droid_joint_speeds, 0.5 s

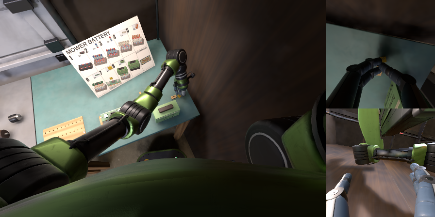R joints 0 -60 99 2 109 0, 0 -228 1158, -13 -2 99, -99 3 -13, 126, tips 0 -75 146, 12 74 147, -12 74 147. L joints -36 34 59 36 -113 66, 484 -151 903, 0 0 -100, -93 -36 0, 0, tips 0 4 144, 12 -5 146, -12 -4 146. Torso joints 696. Base. Head -7 68. Camera 87 -8 1677, 37 -4 -93, -12 -99 0

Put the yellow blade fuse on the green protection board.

[0.00, 0.00, 0.00, 0.00, 0.00, 0.00, 0.00, 0.000, 0.000, 0.000, 0.000, 0.000, 0.000, 0.000, 0.000, 0.000, 0.00, 0.00, 0.00, 0.00, 0.00, 0.00, 0.03, 0.000, 0.136, 0.003, 0.000, -0.124, 0.003, 0.000, -0.130, 0.007, 0.000, 0.000, 0.000, 0.000, 0.00, 0.00]
